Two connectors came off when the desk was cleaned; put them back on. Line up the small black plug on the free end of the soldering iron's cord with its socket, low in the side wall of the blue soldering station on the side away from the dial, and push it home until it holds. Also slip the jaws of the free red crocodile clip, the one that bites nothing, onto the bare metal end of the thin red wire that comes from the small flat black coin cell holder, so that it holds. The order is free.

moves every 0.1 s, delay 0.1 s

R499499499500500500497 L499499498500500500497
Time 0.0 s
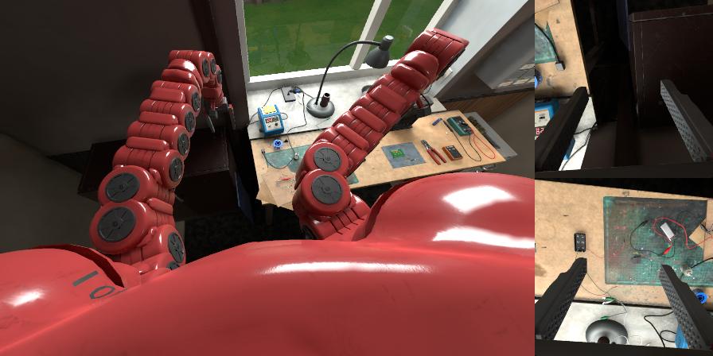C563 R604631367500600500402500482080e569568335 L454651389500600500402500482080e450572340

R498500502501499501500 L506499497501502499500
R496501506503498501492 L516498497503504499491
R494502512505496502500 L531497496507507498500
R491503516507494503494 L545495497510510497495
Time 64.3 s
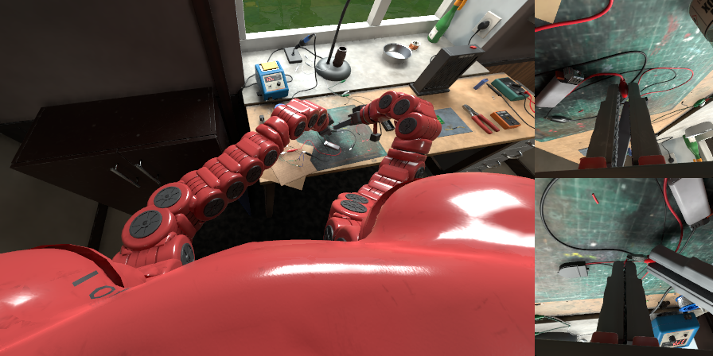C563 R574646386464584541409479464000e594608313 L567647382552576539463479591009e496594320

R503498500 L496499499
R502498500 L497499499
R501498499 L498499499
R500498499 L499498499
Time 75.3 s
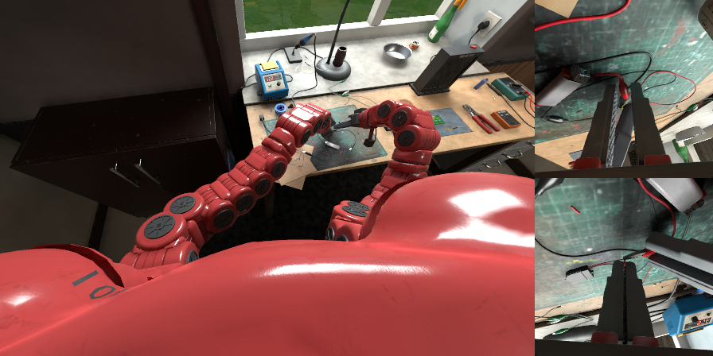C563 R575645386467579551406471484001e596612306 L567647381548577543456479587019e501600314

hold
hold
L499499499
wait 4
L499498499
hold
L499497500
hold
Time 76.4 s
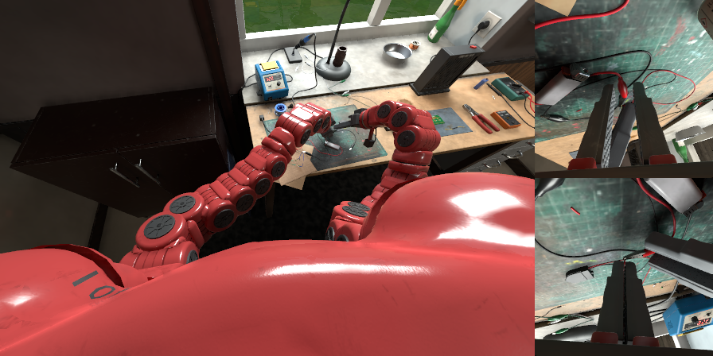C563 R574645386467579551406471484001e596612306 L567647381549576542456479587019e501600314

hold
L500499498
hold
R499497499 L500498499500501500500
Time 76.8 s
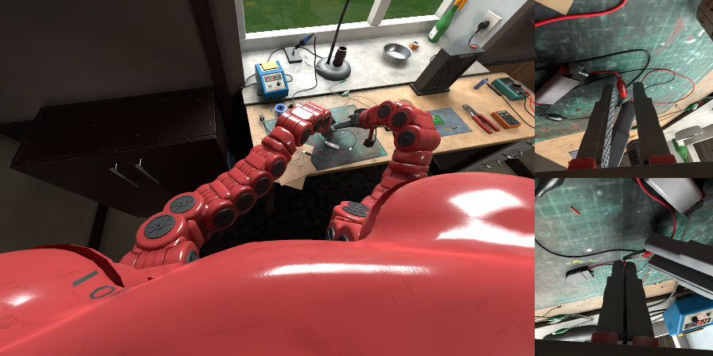C563 R574645386467579551406471484001e596612306 L568647381549576542456479587019e501600315

R499495499 L501497500500502501500
R500492499 L503495500500503501500
R500491499 L505494500501503501500
R500492499 L504493500501503500500
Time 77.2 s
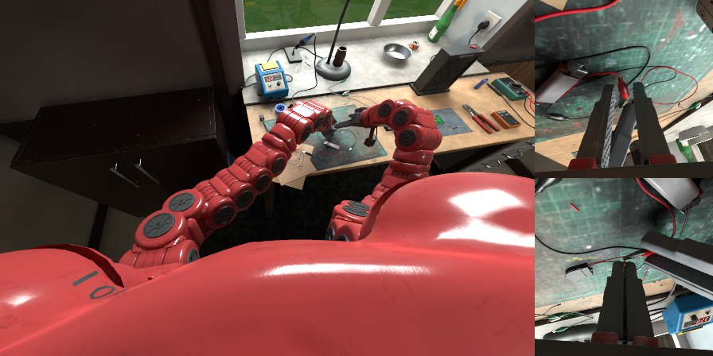C563 R575644386467579551406471484001e596611306 L569646381549577541459479589019e501598316

R499494499 L503495500500503500500
L501497499500503500500
hold
hold
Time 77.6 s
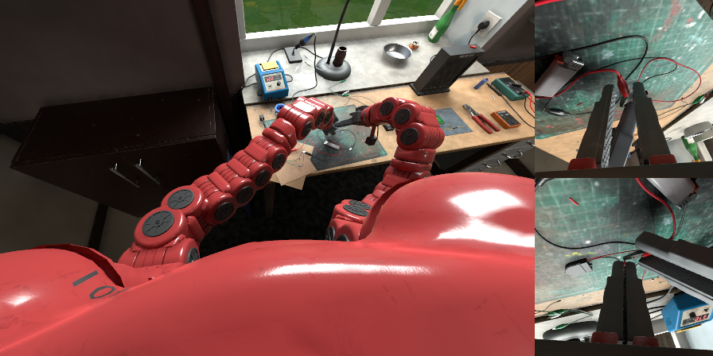C563 R574642386467579551406471484001e596610307 L570645382550577539462478590019e501596318

L500498499
hold
L500499499500500500481
hold
hold
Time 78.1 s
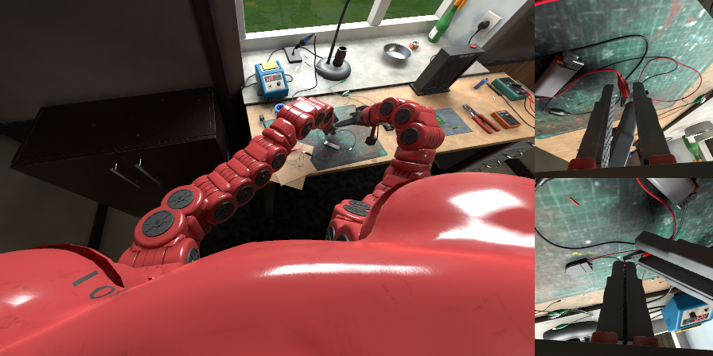C563 R575642386467579551406471484001e596610307 L570645382550577539462478590014e501596318

hold
L499498499
R499498499
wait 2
R501498500
R502498500
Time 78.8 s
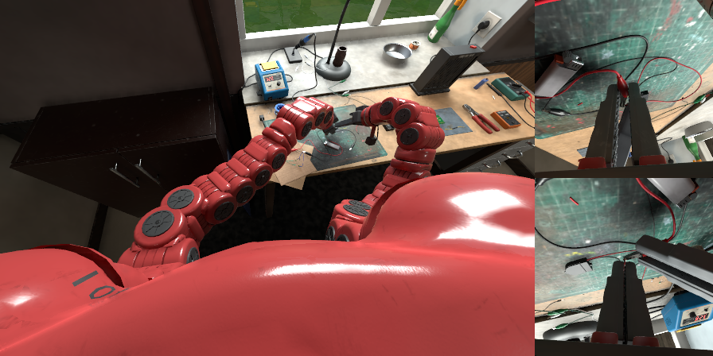C563 R575642386467579551406471484001e596610307 L570645382550577539462478590010e501595318

R504498500
R506498500
R507498500
R508498501
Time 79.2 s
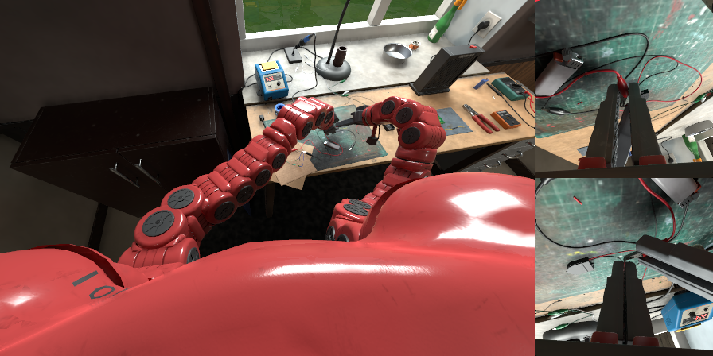C563 R575642386466579551406470483001e597610307 L571645382551577539463478590010e501595318

hold
R507498501
hold
hold
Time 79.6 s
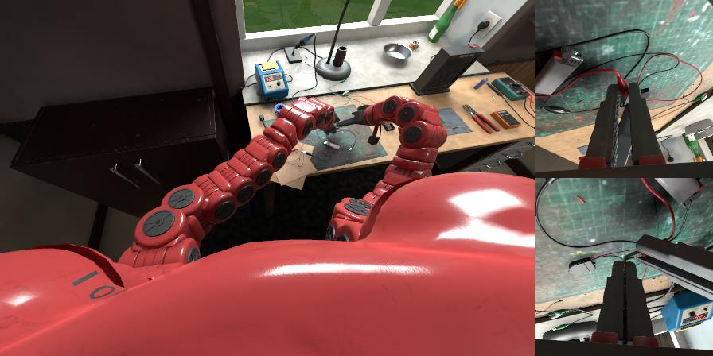C563 R576642386465579550406470483001e597610308 L571645382551576540463478590009e501595319

R500499500
R495499499
R494499499501498498500 L495499498500502502500
R496498499501493497500 L497498499500504502500
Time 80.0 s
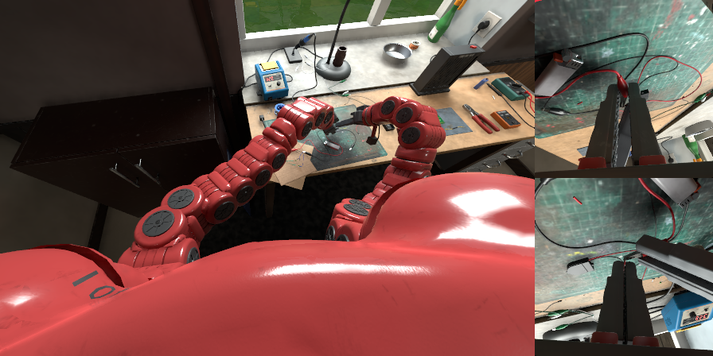C563 R575642386466579551406471483001e596610307 L570645382550577539463478590010e501595319

R497498499501490497500 L499498499500506501500
R498498499500490497500 L500498500500506501500
R498499498500490498500 L500499499500506501500
R497499498500490498500 L500499499500506502500
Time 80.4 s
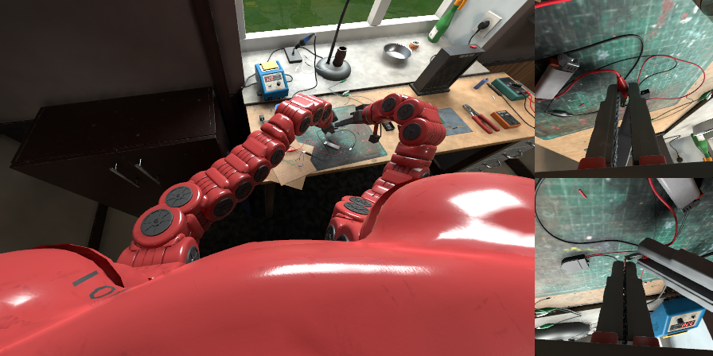C563 R574642386464580547407474472001e596609309 L570645382552578536469477592010e500594320

R497499498500493499500
hold
L500499499500501500500
hold
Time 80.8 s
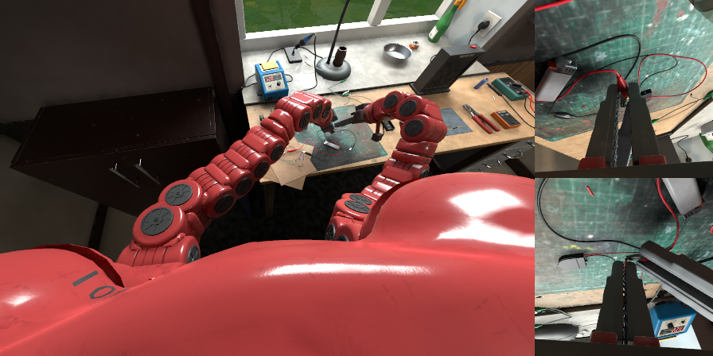C563 R574642386461581544409475466001e596609312 L570645382552579534473477594010e500592322

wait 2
R498498498500499500500
R498499498 L499498500
R498499497 L499498501
R499499497 L499498502
R499499496 L498498503
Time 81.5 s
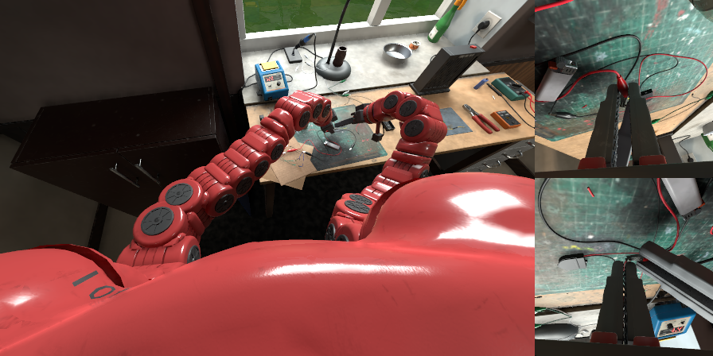C563 R574642386461581544409476465001e596609311 L570645382552579533474478594010e500591323

R499499496
R499499495 L497497504
L497497505
R500499495
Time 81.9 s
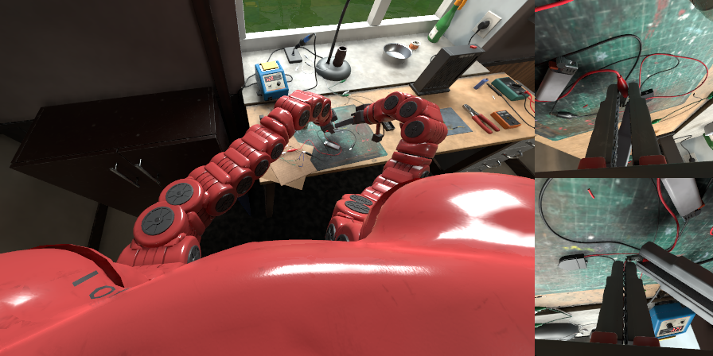C563 R574642385461580545409476465001e597609311 L570645382552579532475478594010e500591323

hold
hold
L497497506
R500500494
L496497507
